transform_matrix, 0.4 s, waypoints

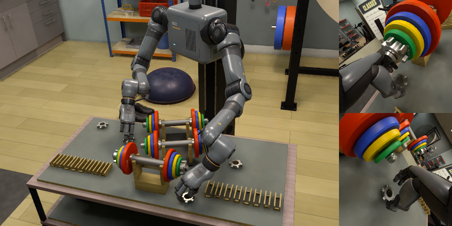R 562 69 805, 22 -9 -97, 57 82 5, 61, tips 17 9 124, 27 86 125, 6 85 124, -13 40 67. L 612 534 807, 3 -24 -97, -100 6 -5, 61, tips 17 -8 124, 27 -85 125, 6 -85 125, -13 -40 67. Base. Camera 1223 1234 1727, -52 -67 -53, -76 64 -6
right matrix: -0.789 0.575 0.218 0.562 0.570 0.816 -0.091 0.069 -0.230 0.052 -0.972 0.805; gripper: 0.061; thumb: 0.017 0.009 0.124; index: 0.027 0.086 0.125; middle: 0.006 0.085 0.124; ring: -0.013 0.040 0.067
left matrix: -0.072 -0.997 0.033 0.612 -0.969 0.062 -0.237 0.534 0.234 -0.049 -0.971 0.807; gripper: 0.061; thumb: 0.017 -0.008 0.124; index: 0.027 -0.085 0.125; middle: 0.006 -0.085 0.125; ring: -0.013 -0.040 0.067
base: 0.000 0.000 0.000

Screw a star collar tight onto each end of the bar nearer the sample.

right matrix: -0.796 0.565 0.218 0.564 0.560 0.823 -0.090 0.065 -0.230 0.051 -0.972 0.780; thumb: 0.017 0.008 0.124
left matrix: -0.109 -0.994 0.023 0.614 -0.966 0.100 -0.239 0.527 0.236 -0.048 -0.971 0.781; index: 0.027 -0.086 0.125; ring: -0.013 -0.041 0.067
